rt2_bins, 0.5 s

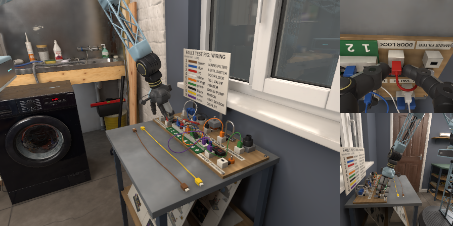R 753 158 60, 33 6 -94, -4 100 5, 20, tips 0 -22 175, 30 102 174, 0 20 177, -30 95 176. Base. Camera 354 -707 447, 40 84 -36, 90 -44 -2

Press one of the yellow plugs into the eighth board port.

0 118 126 174 128 128 128 218 128 128 128 128 143 116 128 129 129 128 148 115 128 128 128
